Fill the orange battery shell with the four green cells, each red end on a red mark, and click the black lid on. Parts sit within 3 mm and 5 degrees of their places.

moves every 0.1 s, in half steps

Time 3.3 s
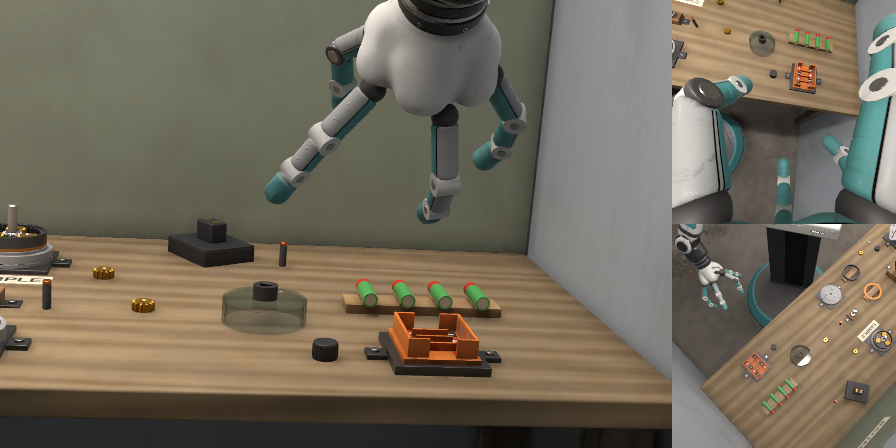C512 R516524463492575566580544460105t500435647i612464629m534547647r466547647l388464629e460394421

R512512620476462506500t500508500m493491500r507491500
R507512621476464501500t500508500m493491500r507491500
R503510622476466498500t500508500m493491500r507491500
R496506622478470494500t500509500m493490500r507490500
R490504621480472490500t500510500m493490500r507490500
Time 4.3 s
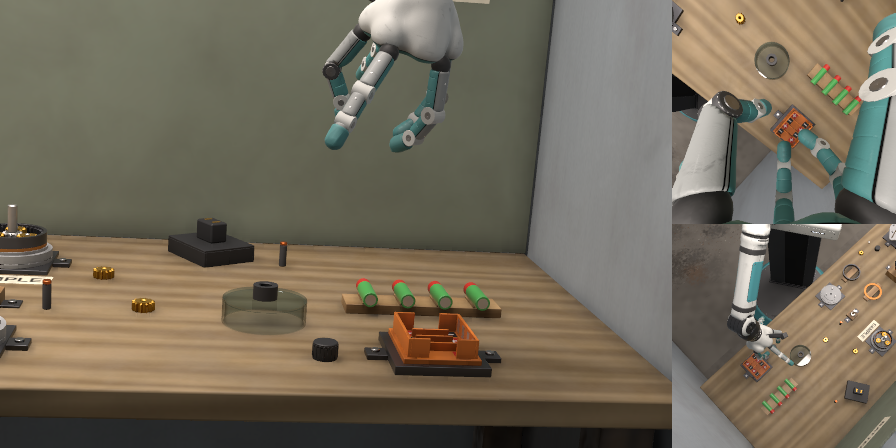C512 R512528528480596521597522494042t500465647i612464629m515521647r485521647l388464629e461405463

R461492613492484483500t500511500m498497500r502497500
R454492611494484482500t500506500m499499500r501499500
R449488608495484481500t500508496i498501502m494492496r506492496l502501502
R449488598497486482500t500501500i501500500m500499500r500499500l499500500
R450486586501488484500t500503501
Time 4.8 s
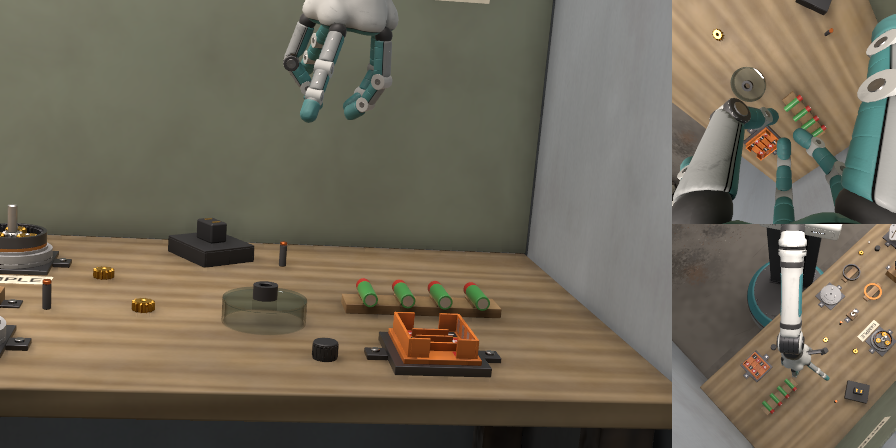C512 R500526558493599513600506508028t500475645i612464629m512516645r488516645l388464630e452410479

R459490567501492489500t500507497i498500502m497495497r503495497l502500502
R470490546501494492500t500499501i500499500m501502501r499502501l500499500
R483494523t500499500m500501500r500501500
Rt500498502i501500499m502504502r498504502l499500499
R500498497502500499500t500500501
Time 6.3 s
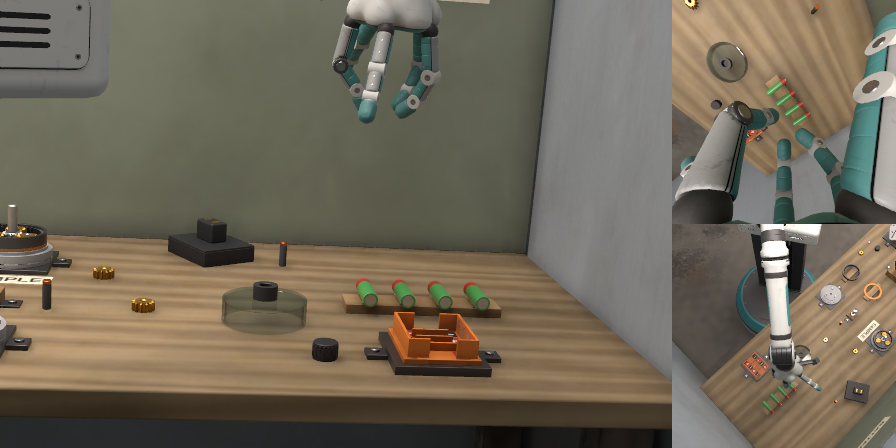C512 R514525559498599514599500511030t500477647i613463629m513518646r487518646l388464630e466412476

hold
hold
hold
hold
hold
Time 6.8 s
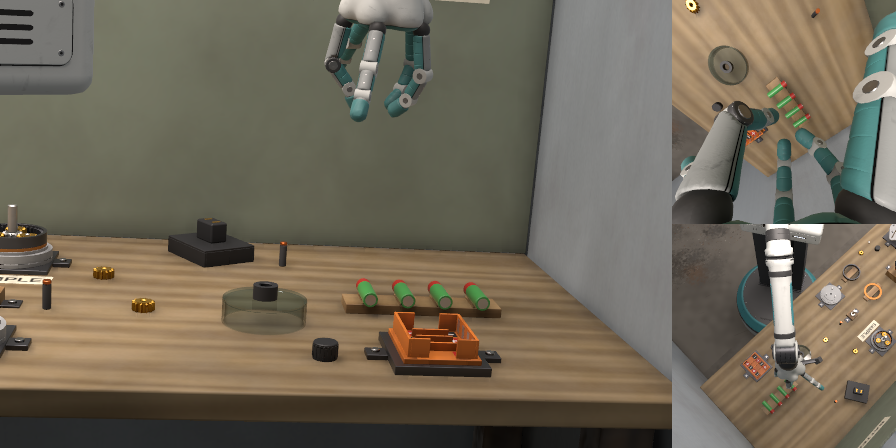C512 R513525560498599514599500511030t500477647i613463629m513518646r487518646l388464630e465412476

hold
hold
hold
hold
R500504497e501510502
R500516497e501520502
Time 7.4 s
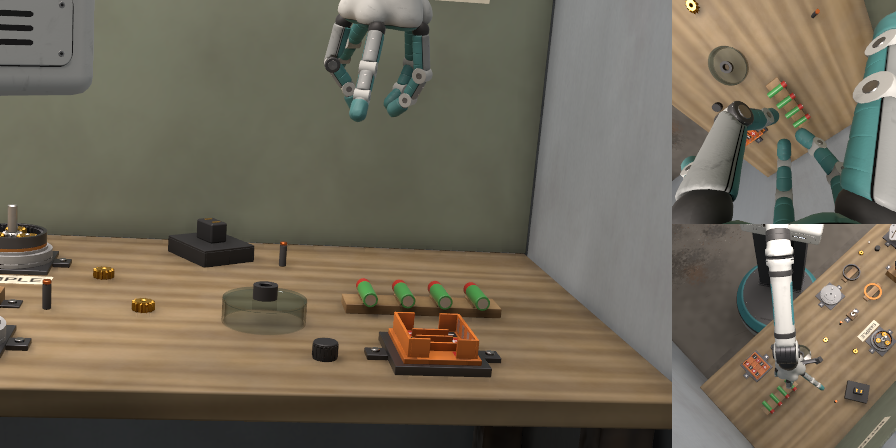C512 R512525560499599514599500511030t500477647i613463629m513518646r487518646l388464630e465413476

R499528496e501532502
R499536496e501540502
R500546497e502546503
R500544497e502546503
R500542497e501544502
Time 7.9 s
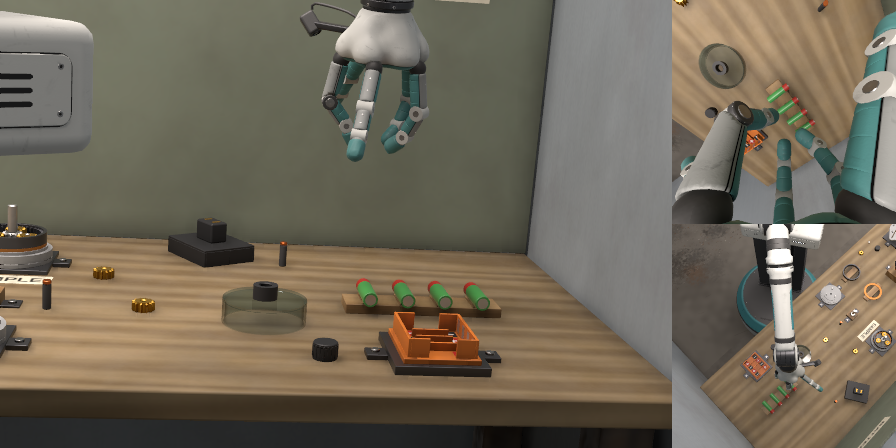C512 R512536560499599514599500511030t500477647i613463629m513518646r487518646l388464630e465423477

R499538496e501542502
R499536496e501542502
R500536497e501542502
R500534497e501542502
R500536497e501542502
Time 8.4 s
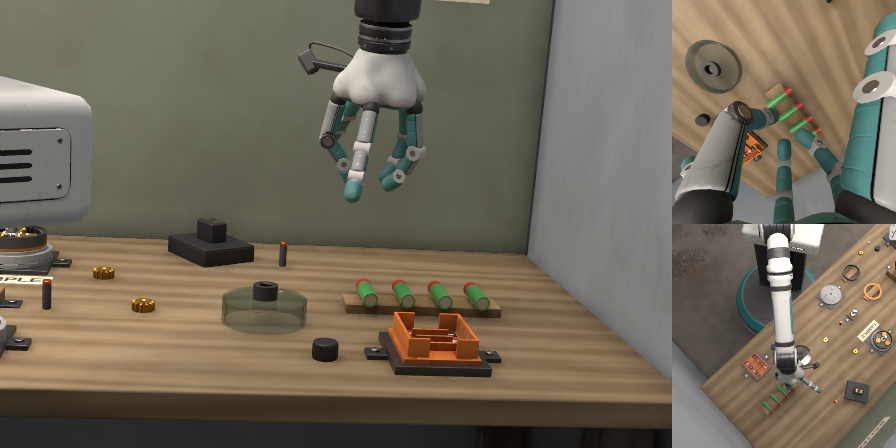C512 R512547560499599514599500511030t500477647i613463629m513518646r487518646l388464630e465434477

R499538498e501542502
R498536497e501542502
R499536496e500542500
R500538497e501544502
R500538497e501544502
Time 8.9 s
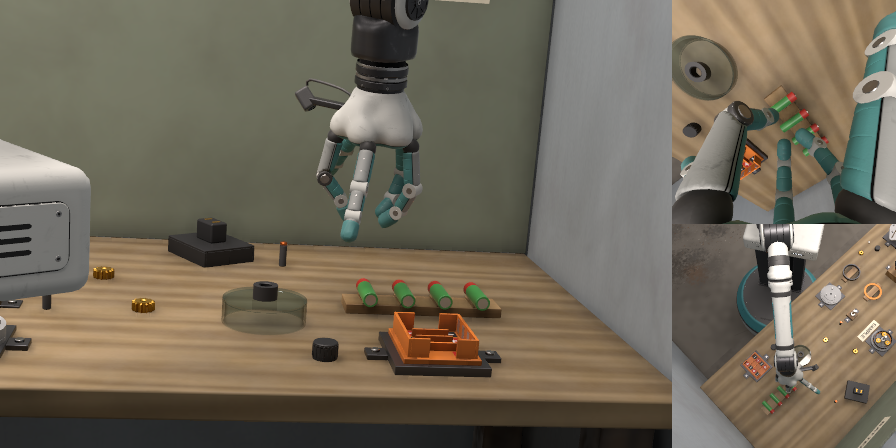C512 R512558560499599514599500511030t500477647i613463629m513518646r487518646l388464630e465445477

R500538497e501544502
R500538497e501544502
R500538497e501542502
R499532496e500540500
R498522497e499534498
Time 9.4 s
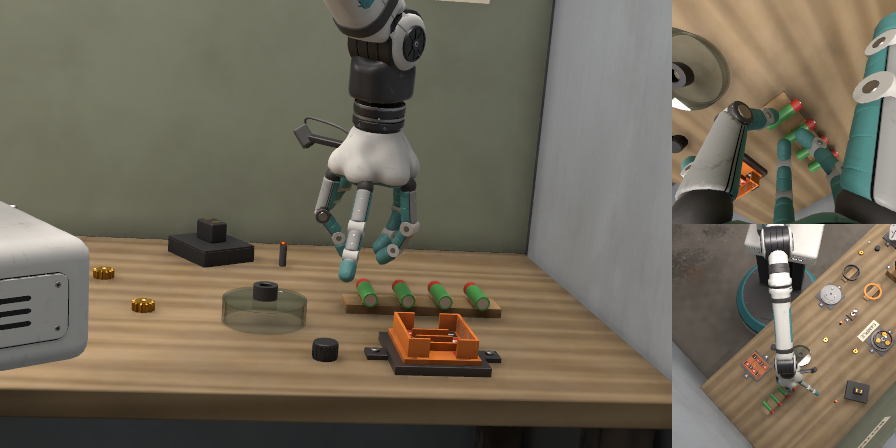C512 R512569560499599514599500511030t500477647i613463629m513518646r487518646l388464630e465456477

R499508498
hold
hold
hold
hold
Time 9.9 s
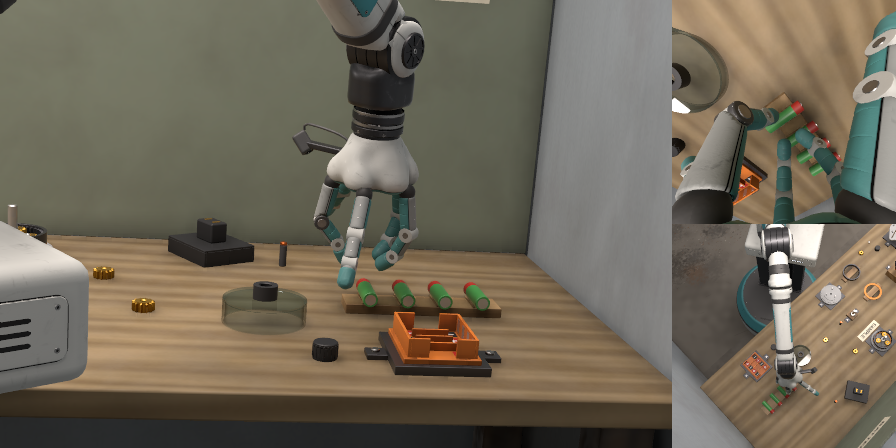C512 R512570560499599514599500511030t500477647i613463629m513518646r487518646l388464630e465458476

R504508499
R508516501
R508520501
R507520499
R503524498
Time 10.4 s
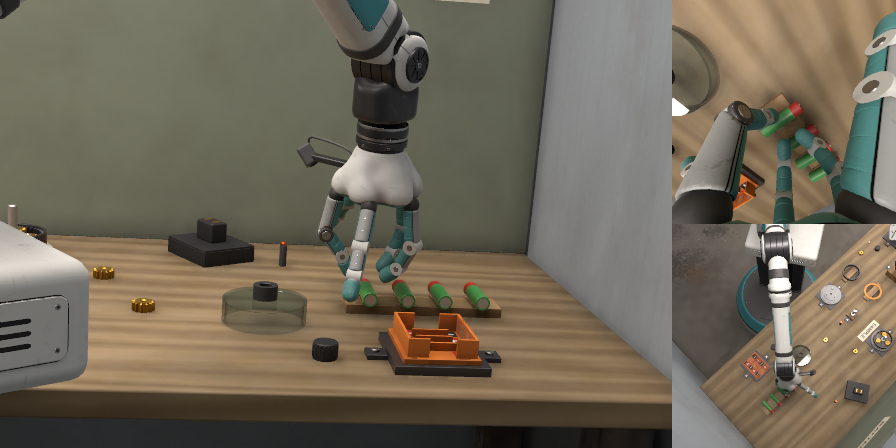C512 R514575561499599514599500512030t500477647i613463629m513518646r487518646l388464630e467461478

R500526497
R499524498
R499518498t500502500m499499500r501499500
R500508497t500505500m498496500r502496500
R500502497t500505500
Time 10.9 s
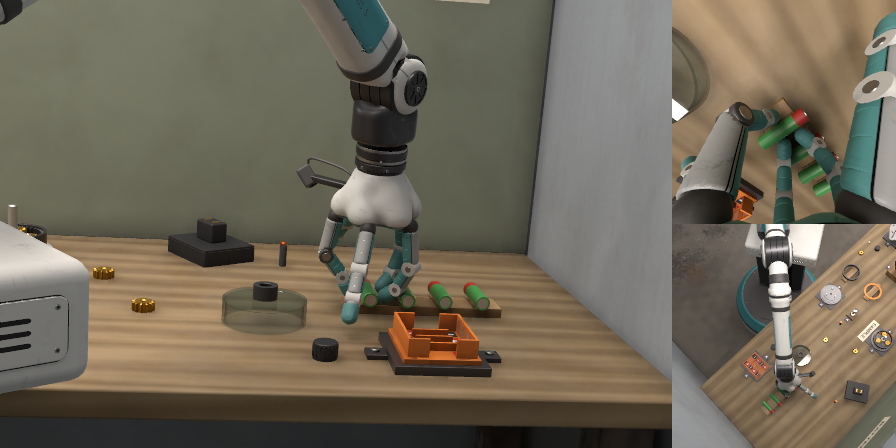C512 R514581561499599514599500511027t500479647i613463629m512517647r488517646l388464630e468464480

R499500496t500505500m497496500r503496500
Rt500505500m497496500r503496500
Rt500505500m497496500
Rt500501499m499499499r500499499
Rt500507496i498501501m497495497r503495497l500500499
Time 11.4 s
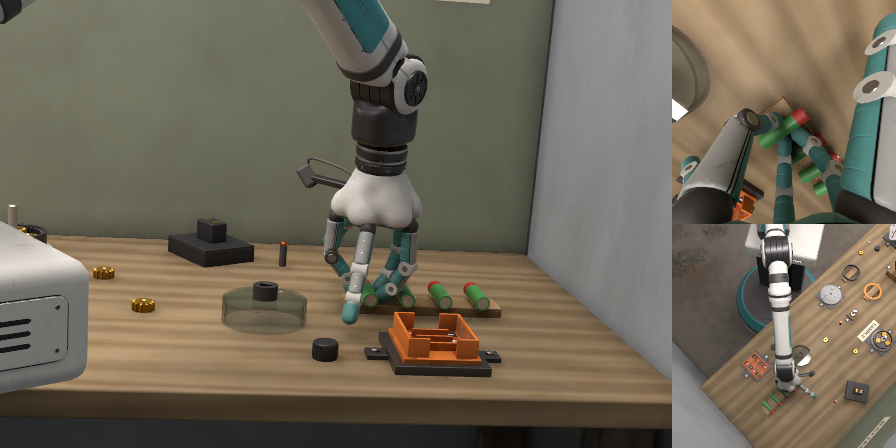C512 R514581561499599514599500511018t500483648i613463629m510514647r490514647l388464630e468464480

Rt500512492i496502504m494491494r506491494l503501503
Rt500516491i493503506m492489493r508488493l506502505
Rt500515491i493502506r507489493l506502505
Rt500514492i494502505l506502505
Ri494502505m494489493l506502505
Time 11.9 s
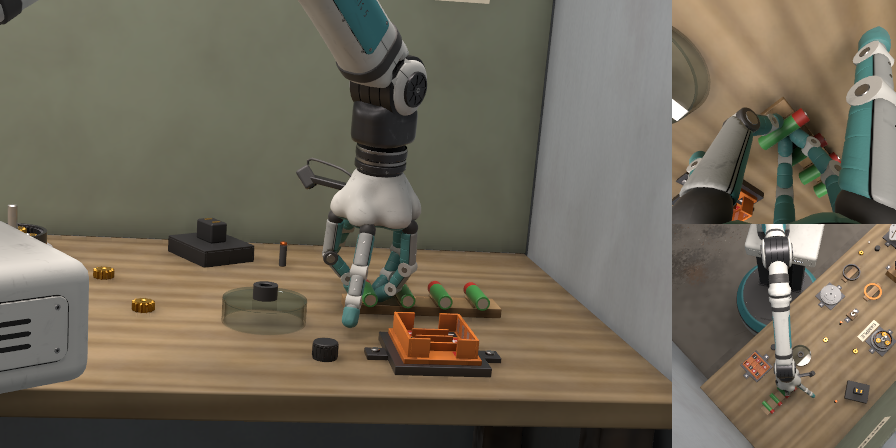C512 R514581561499599514599500511015t500485646i604466637m508513646r492514646l396466637e468464480

Ri496501503m495489493r505489493
hold
hold
R499498496
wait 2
Ri499500501m496489494r504488494
hold
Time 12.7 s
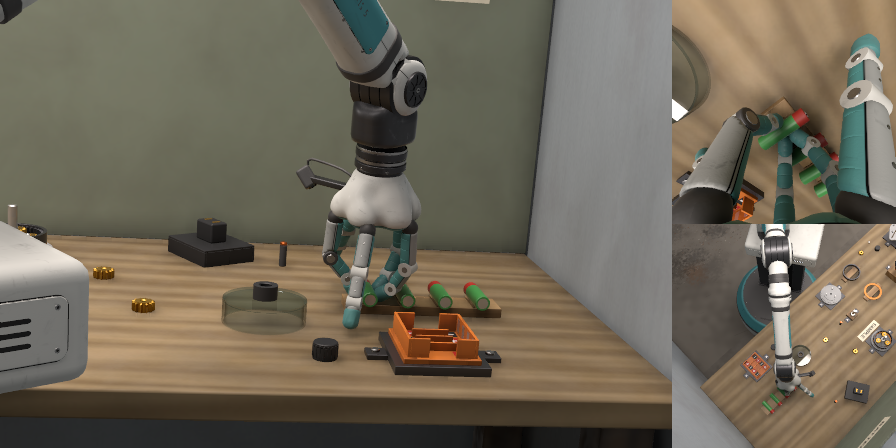C512 R514581561499599514599500511015t500485646i600467640m508513646r492513645l400468640e468464480

R500486497
R500466497
R502446493503492498500
R505434486507476492500m497488494r504488494
R508438478511464484500
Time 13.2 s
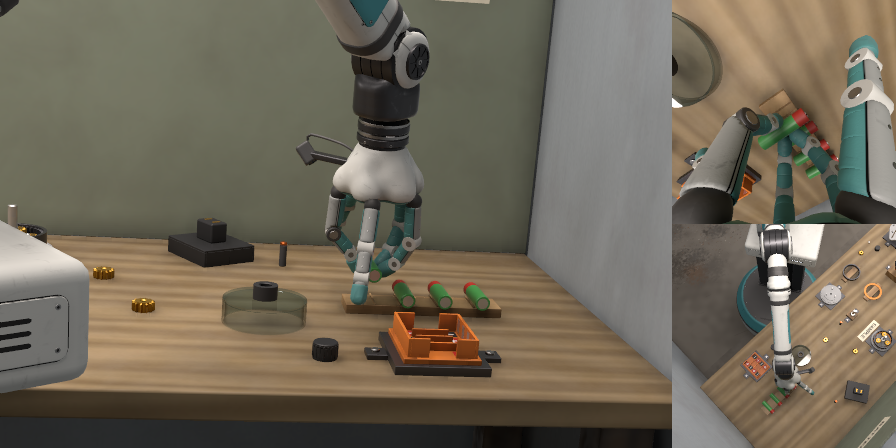C512 R515571560500599516598497520015t500485646i599467640m508513646r492513646l400468640e466457476

R513452467513458477500
R515466461511454471500
R517474457507452469500
R519482455501450469500
R520488454497450470500
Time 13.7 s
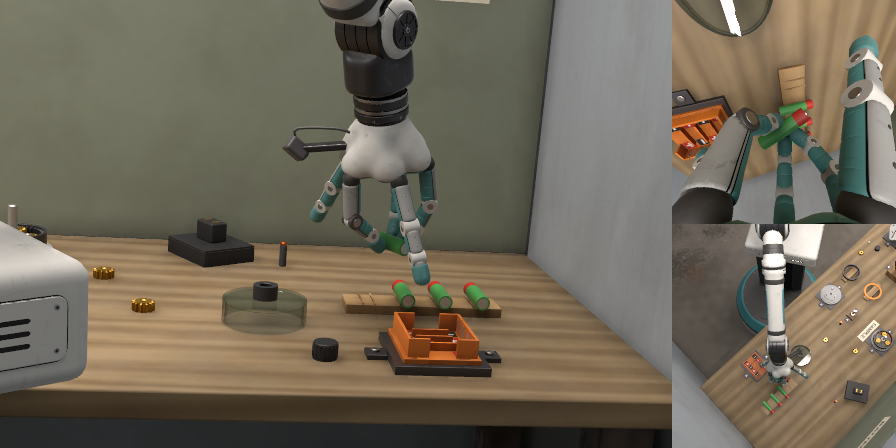C512 R519562550516595527576471558015t500485646i599467640m508512646r492513646l400468640e461445464

R522494453493448475500
R523498452488446481500m497488494r503488494
R523502452485446491500
R523504454486448501500
R523508457489448509500
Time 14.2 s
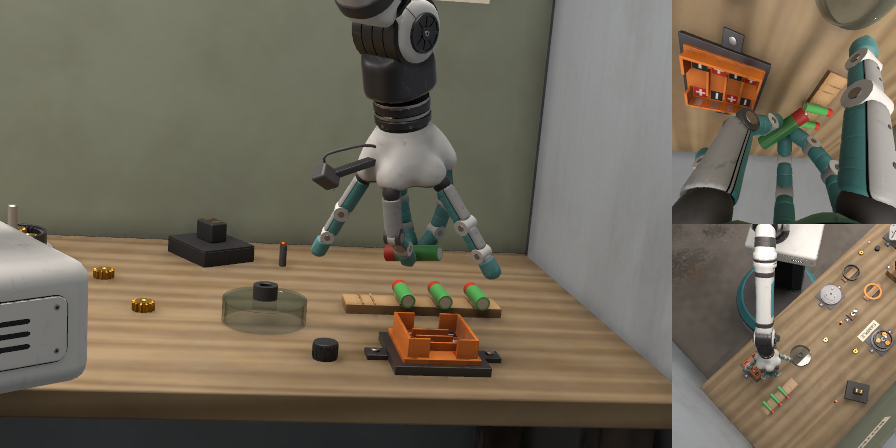C512 R525562537515596526534471589015t500484646i599467640m508512646r492513646l400468640e463442459

R522512460494448515500
R519516463497448520500
R518522468502452522500t500515491m498488494r502487493
R514526476503460518500
R508526484505472509500
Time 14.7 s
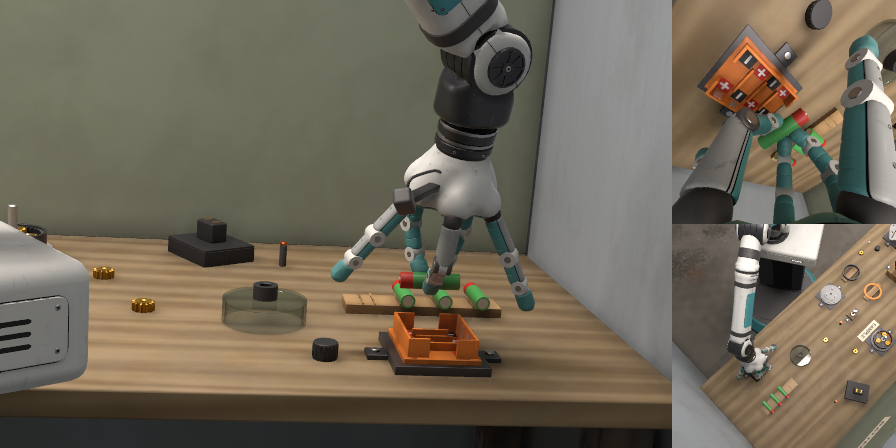C512 R529568529487596525496474597014t500484646i599467640m508512646r492512646l400468640e474449458

R503520490504482505500
R501510494
hold
hold
R498506501500502497500
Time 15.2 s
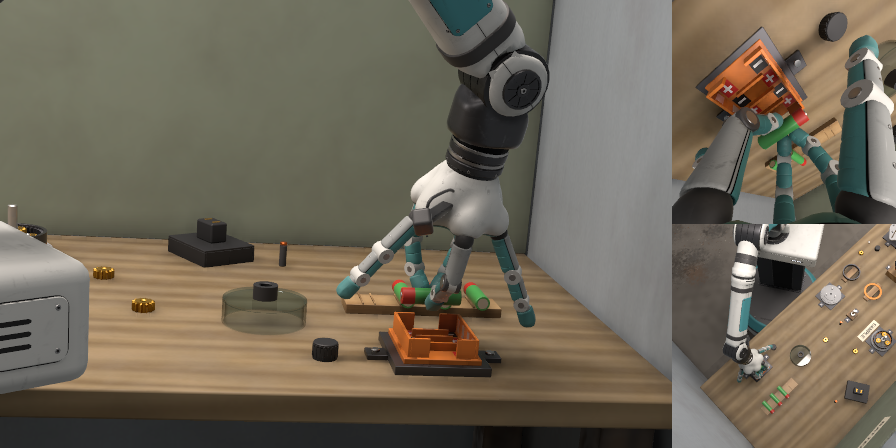C512 R530571528483595525489473596014t500484646i599467640m508512646r492512646l400468640e477452459

R501514504
R501518502
R502514499
R500512497
R499510498m499488494r501488494
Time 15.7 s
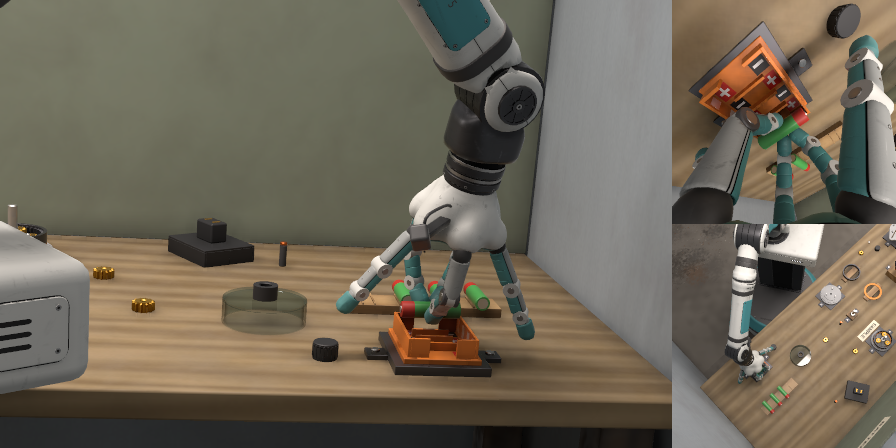C512 R530576529484595525489473596014t500484646i599467640m508512646r492512646l400468640e478454460

R499508498
R498508497t500512493m498492496r502492496
Rt500504498m500497499r500497499
Rt500499500m500501500r500501500
Rr499500500
Rt500499500m501501500r499500500
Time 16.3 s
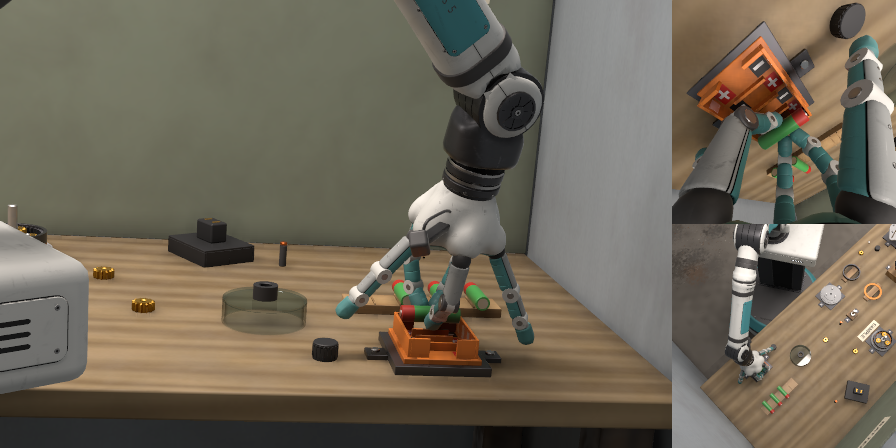C512 R530577529484595526489473596017t500483646i599467640m508514646r491514646l400468640e478454461

Rr499500500
R499502498t500496500m503502500r497502499
Rt500494500m504503500r496503499
Rt500493501r497503500
Rt500497500m501502500
Rt500500501r500500501
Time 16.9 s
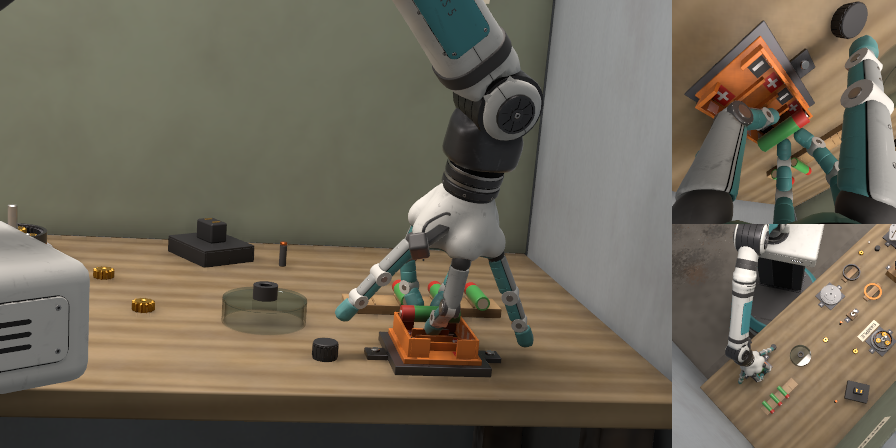C512 R530577529484595525489473596027t500477646i599467640m512516646r488517645l400468640e479454461

Rt500501500i506498495m500501500r500500501l494498495
Ri507498495m501501501r500500501l493498495
Ri508498494l492497494
Ri508498493r499501500l492497493
R500496497t500501500i507498494m500499500r501499500l494498494
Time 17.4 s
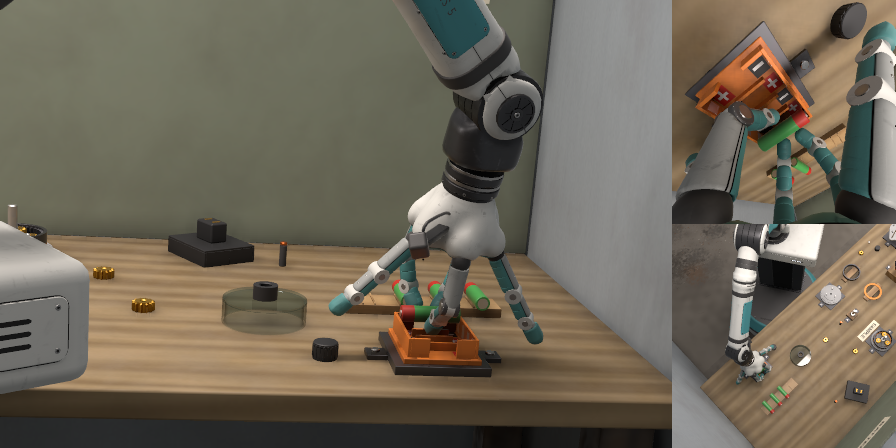C512 R530577529484595525489473596028t500478646i608465634m513518647r487517646l392465633e479454461

R499488496t500504500m497496500r503496500
R499480496t500504500l496499496
R499476496t500505500m497496500r503496500
R499478496t500505500m497496500r503496500
R499484496t500505500m497496500r503496500
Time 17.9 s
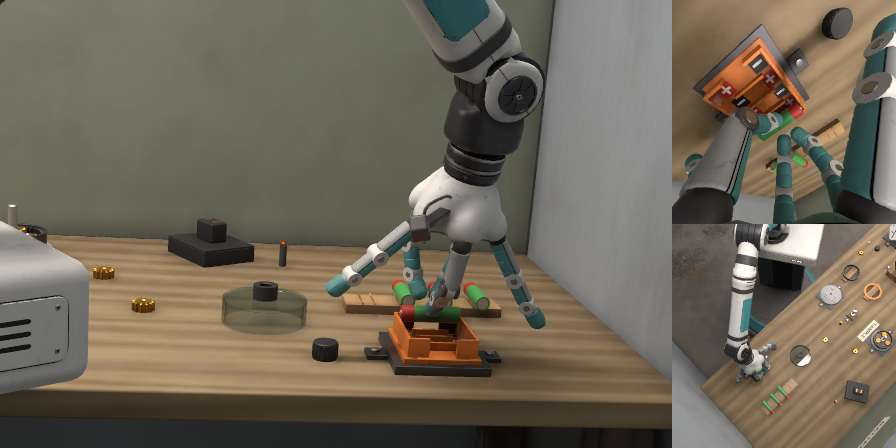C512 R530572528484595525489473596015t500485646i612464630m509513647r491512647l391465633e477452459

R499488496t500505500m497496500r503495500
R499490496t500505500m497495500r503495500
Rt500505500m497495499r504495499
R500496497t500505500m496495499r505494501
Rt500505500m495494502
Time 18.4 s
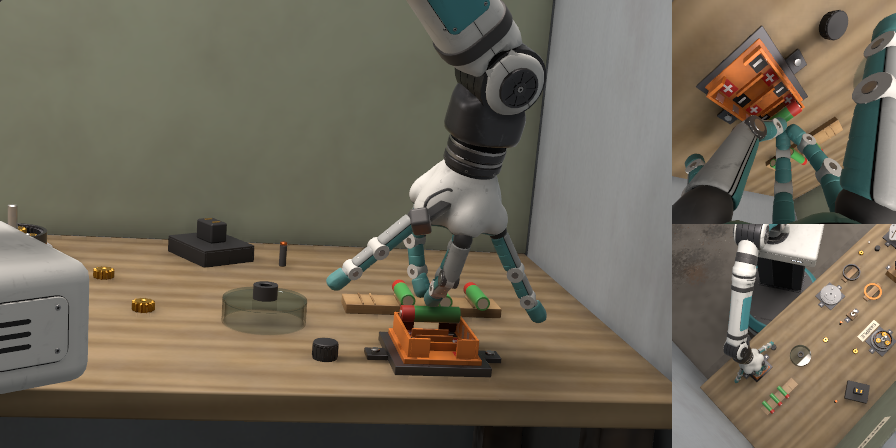C512 R530571528484595525489473596003t500492647i613464630m507507647r494507648l391465633e476451459

R500500497t500501499r504496500
R499504498t500509494i499500501m492492492r509490494l497499497
R499508498t500520486i496501503m485483482r516481487l500500499
R500512497t500523484i492502507m484483480r518479484l504501504
R499518496t500516491i494502505m488488488r514484489l509503507
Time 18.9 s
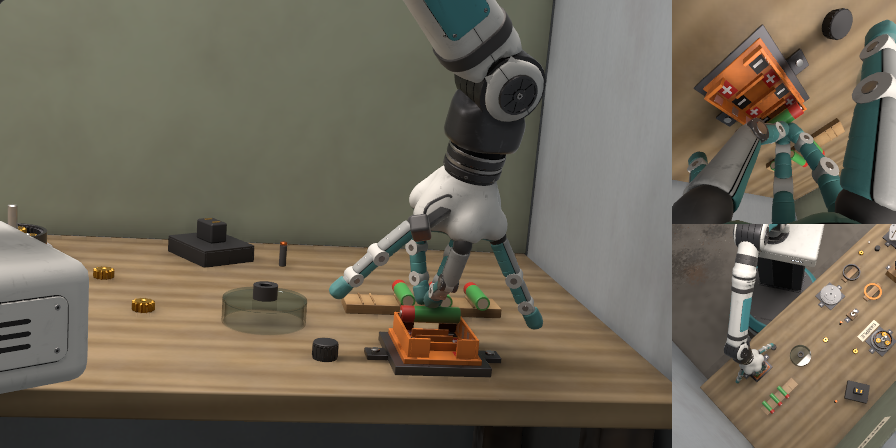C512 R530573528484595526489473596000t500497644i608465634m506505648r495505650l395466636e477452459

R499522496t500507496i494502505m492493493r509490493l509503506
R499528496t500504497i493502505m493494494r508491494l504501503
R501530494t500502499i500501500m494495496r507492496l499500499
R501528494i505499496l496499497
R501526494t500503499i508497494m493494495r507491495l494498495
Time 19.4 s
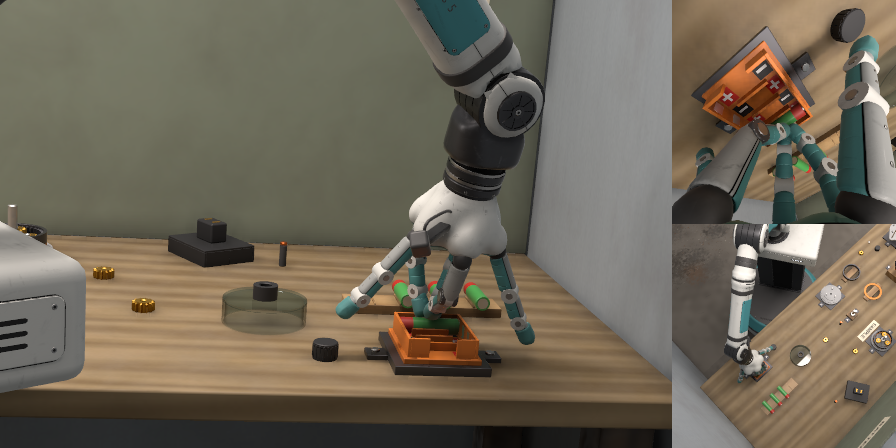C512 R530576528485595526489472595000t500499643i601468639m507507649r495507651l401468641e479454460

R499526496i508497494l492497493
Ri506498495m493493495r506490495l491497493
Ri504499496
Rl494498495
R498522497
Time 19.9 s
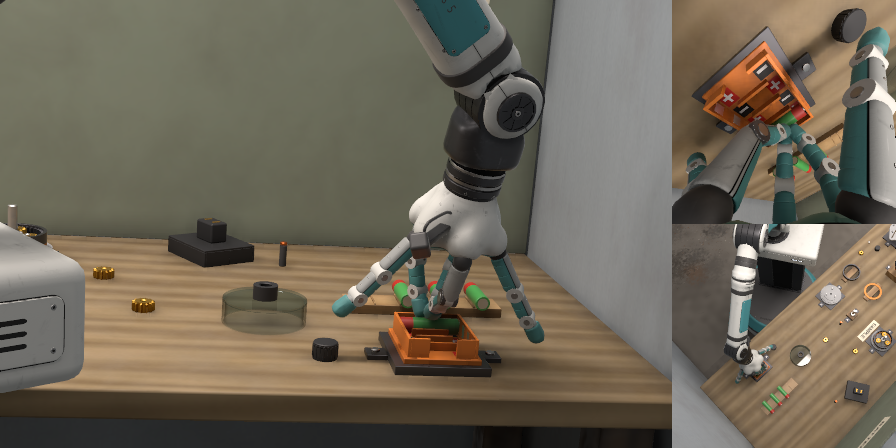C512 R530576528485595527489472595000t500499643i605466636m508508649r496508651l393465634e479454460

R498504497
R499482498499498498500t500500501
R501458504500486487500t500496501m496498496r503495497l497499497
R504442512500474474500t500488501m502506498r498504498l496499497
R506446521500466464500t500480503i510497491m506511499r493512498
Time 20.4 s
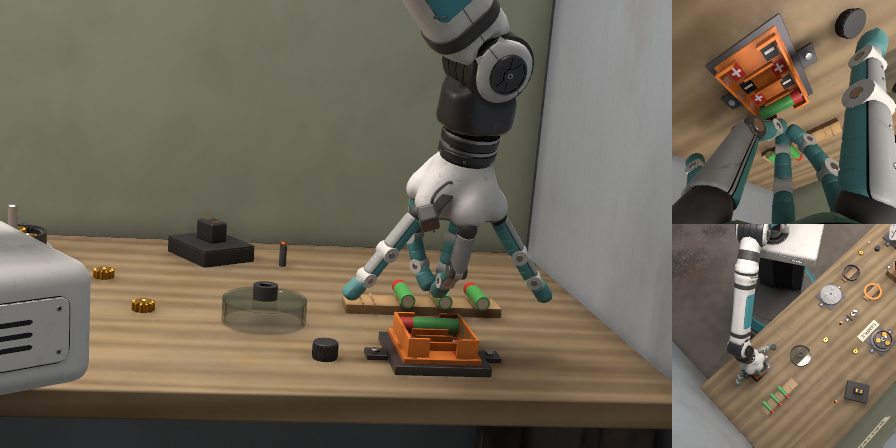C512 R531568530494597525473475593004t500489646i605466636m508509646r495505650l391465633e474449459

R510462530501462459500t500484501m506511500r492514498l496499496
R514474537500460457500i508497493r492512498l497499497
R513480540498460458500t500498499r496506498
R516484543498456461500i502499498m501502500
R520490548497452467500
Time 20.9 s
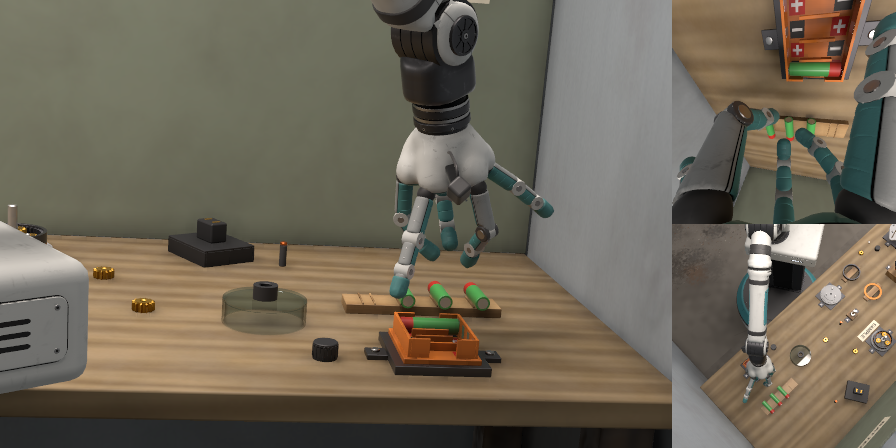C512 R536562541520594526432494573029t500477646i613463629m513518647r487518646l388464629e467446461

R522496551493448475500
R525498552491446482500
R525502552488446491500
R524506550484446499500
R522510548485446507500
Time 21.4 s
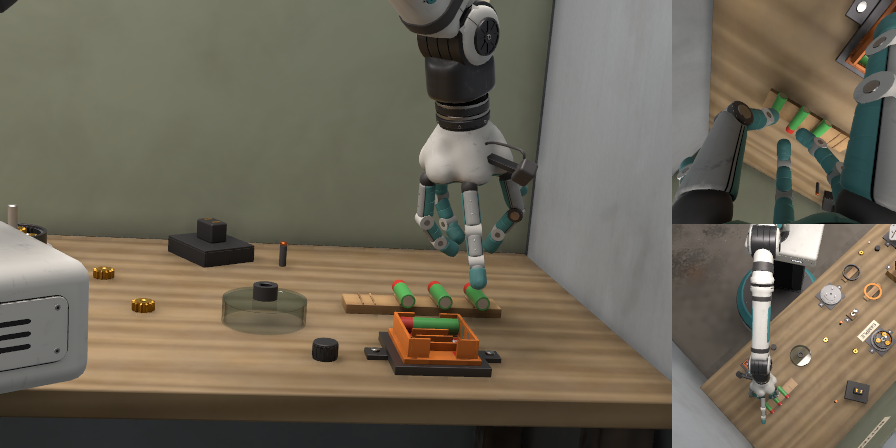C512 R543563556515596525405507530030t500477646i613463629m514519647r487518646l388464629e472457470

R521514544483450511500
R518520537483454511500
R513524530487460510500
R510524520491468507500
R506526508494476502500
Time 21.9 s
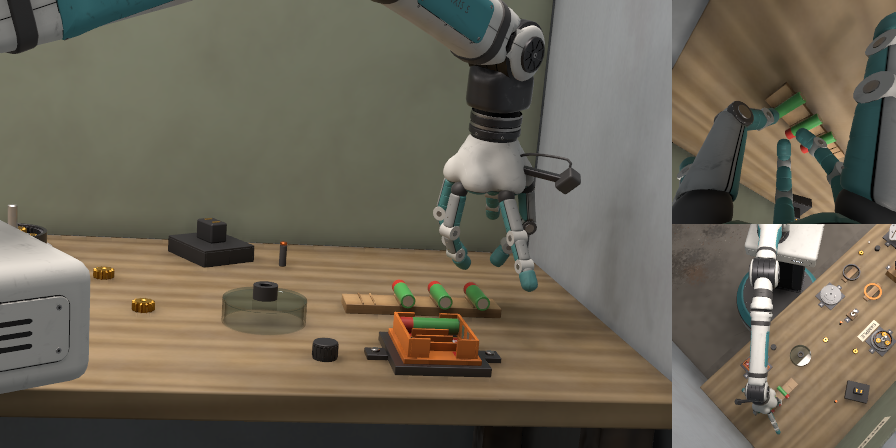C512 R547570565499599514400500492030t500477646i613463629m514519647r487518646l388464629e482482480

R501520502497486500500
hold
R500500497
hold
hold
R500510497
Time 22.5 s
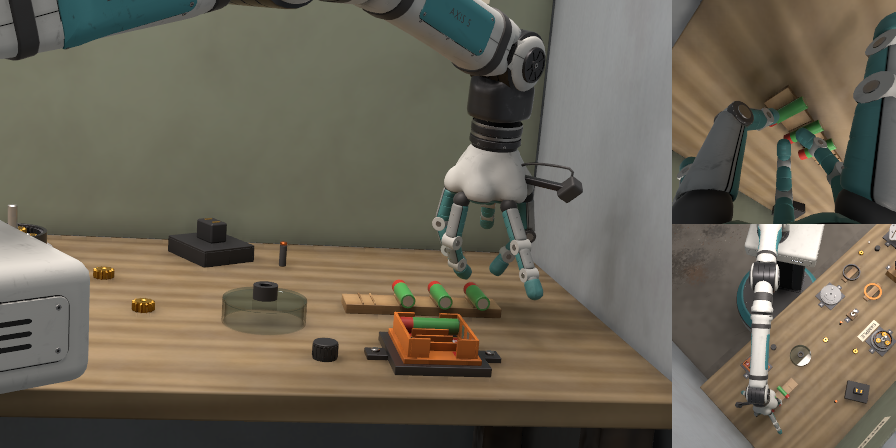C512 R547572565498599513401500488030t500477646i613463629m514519647r487518646l388464629e483486481

R500522497
R500528497
R500528497
R500524497
R500516497t500502500m499499500r501499500
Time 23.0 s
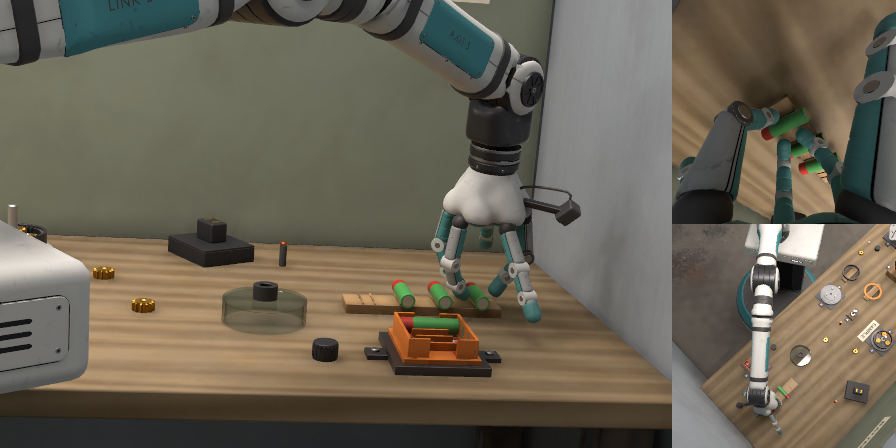C512 R547579565498599513401500488030t500477646i613463629m514519647r487518646l388464629e483490482

R498510497t500505500m497496500r503497500
R498504497
Rt500505500m497496500r503496500
Rt500505500m497496500r502496500
R500500497t500503500r502496500
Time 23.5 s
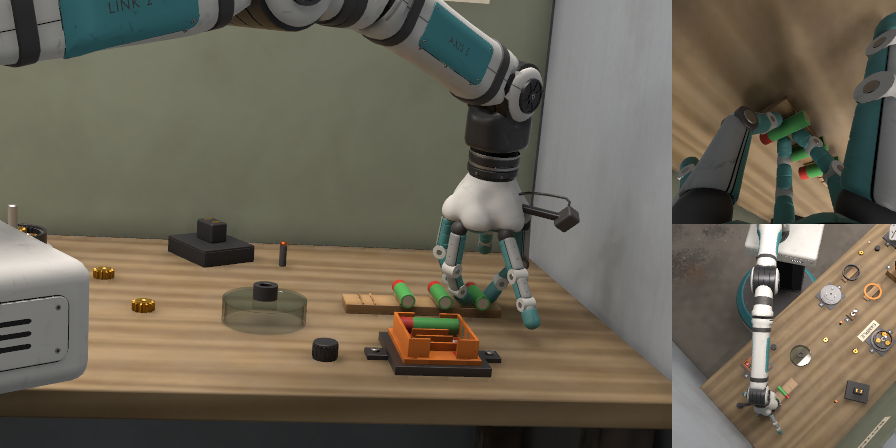C512 R547581565498599513401500488019t500483647i613463629m510514647r490514647l388464629e484490482

Rt500501500m500499500r500499500
Rt500507496i498501501m497496497r503496497l501500501
Rt500512493i496502504m494492494r506492494l506502505
Rt500516490i494502505m492489492r508489492
Rt500515491i494502505m494489493l506502505
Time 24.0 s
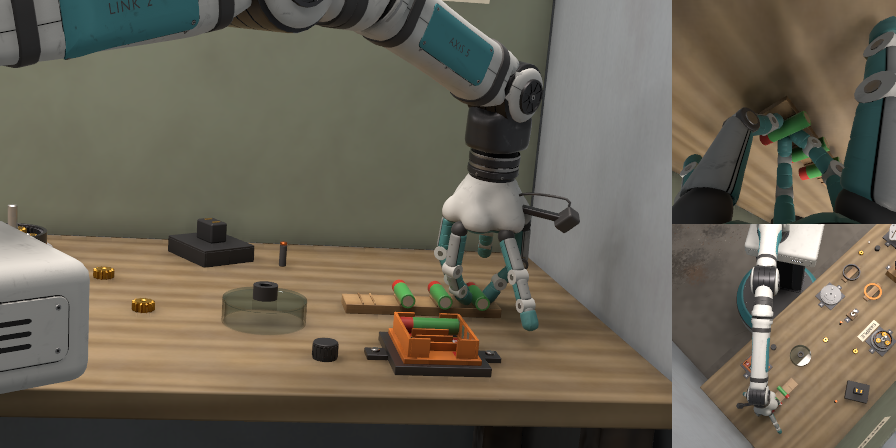C512 R547581565498599513401500488015t500485646i610465632m508514646r492513646l392465633e484491482

Ri494502505r506490494l506502505
Ri494502505r505489494l506502505
R499494496i494502504l506502504
R499478496i494502504m495488494l506502504
R499458496502502499500i494502504l507502504
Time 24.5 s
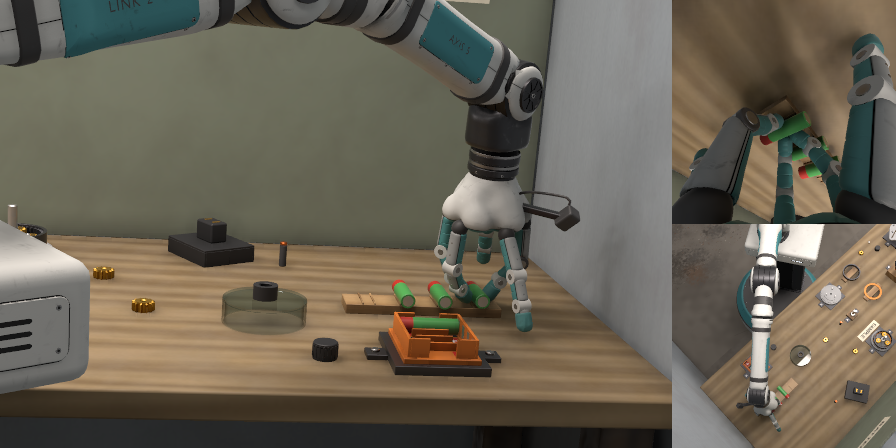C512 R547580565498599513401500488015t500485646i600468639m508513645r492513645l401468640e483489482

R497440490505514496500i493502504m496488494r504489494l507502504
R493434481508526494500
R487444470514536492500i496501502l505502502
R483460462517540489500i496501502l504501502
R482470453517546489500
